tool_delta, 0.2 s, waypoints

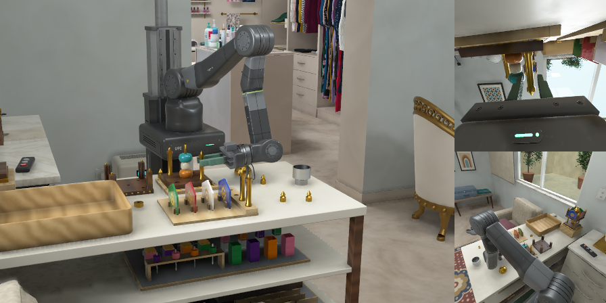R -78 479 1736, -96 8 -28, 28 0 -96, 30. Base. Camera 564, 0 25 97, 100 0 0

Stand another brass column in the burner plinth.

R477501497500501500500 B500500500
